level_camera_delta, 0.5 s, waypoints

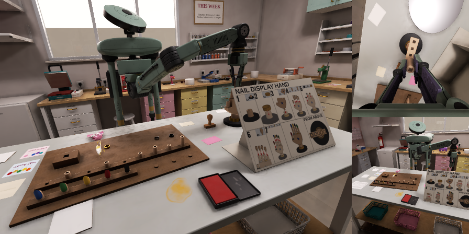R 315 143 893, 0 100 0, 69 0 -72, 15. Base. Camera 378, -2 34 94, 100 6 0

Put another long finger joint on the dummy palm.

R500506499500500500486
